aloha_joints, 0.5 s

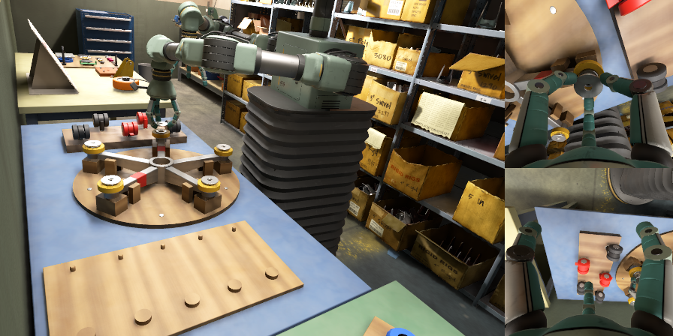R joints 94 73 -77 125 -126 130 114, 365 -360 221, 0 0 -100, 29 96 0, 142, tips 0 -82 147, 71 41 147, -71 41 147. L joints 94 -8 -100 67 -112 98 -38, 508 -123 121, 0 0 -100, 14 -99 0, 40, tips 0 28 146, 25 -14 146, -25 -14 146. Torso joints 349. Base. Camera 710 1035 523, -40 -81 -42, -91 39 12
[1.647, -0.139, -1.747, 1.166, -1.955, 1.713, -0.666, 0.28, 0.000, 0.028, 0.146, 0.025, -0.014, 0.146, -0.025, -0.014, 0.146, 1.644, 1.268, -1.337, 2.178, -2.201, 2.270, 1.982, 1.00, 0.000, -0.082, 0.147, 0.071, 0.041, 0.147, -0.071, 0.041, 0.147, 0.349, 0.000, 0.000, 0.000]

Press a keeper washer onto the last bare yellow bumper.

[1.616, -0.131, -1.754, 1.186, -1.981, 1.673, -0.630, 0.18, 0.000, 0.020, 0.143, 0.016, -0.007, 0.142, -0.016, -0.008, 0.142, 1.655, 1.268, -1.352, 2.174, -2.194, 2.261, 1.855, 0.84, 0.000, -0.067, 0.146, 0.057, 0.033, 0.146, -0.057, 0.033, 0.146, 0.349, 0.000, 0.000, 0.000]
